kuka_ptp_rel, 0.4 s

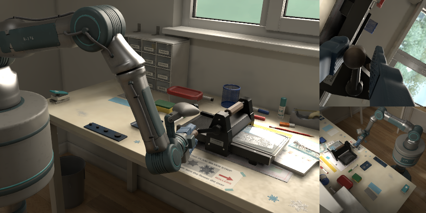R joints 108 70 86 89 86 -79, 88 -637 97, 95 -31 -7, 14 19 97, 35. Torso joints 258. Base. Camera -864 -586 558, 93 5 -38, 7 -100 4

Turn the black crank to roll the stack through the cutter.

PTP_REL {A1 -1.63, A2 -7.47, A3 13.48, A4 13.80, A5 3.59, A6 2.65}
GRIP(44.3)
